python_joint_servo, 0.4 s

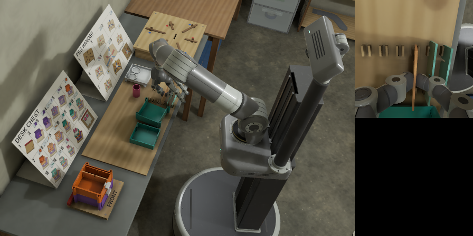R joints -2 52 -57 107 27 68 100, 414 -332 49, -15 5 -99, -95 27 16, 0, tips 0 -10 174, 30 107 170, 0 9 177, -30 107 170. Torso joints 711. Base. Camera 458 1107 1608, -6 -63 -77, -100 -3 9
arm.servo_j([-0.034, 0.911, -0.998, 1.876, 0.474, 1.187, 1.747])
arm.gripper.move(0.000)
arm.move_thumb(0.000, -0.010, 0.174)
arm.move_index(0.030, 0.107, 0.170)
arm.move_middle(0.000, 0.009, 0.177)
arm.move_ring(-0.030, 0.107, 0.170)
torso.move(0.711)
base.move(0.000, 0.000, 0.000)

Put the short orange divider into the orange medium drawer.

arm.servo_j([-0.085, 0.856, -1.045, 1.882, 0.408, 1.239, 1.770])
arm.move_thumb(0.000, 0.021, 0.155)
arm.move_index(0.030, 0.099, 0.174)
arm.move_middle(0.000, -0.038, 0.142)
arm.move_ring(-0.030, 0.095, 0.176)
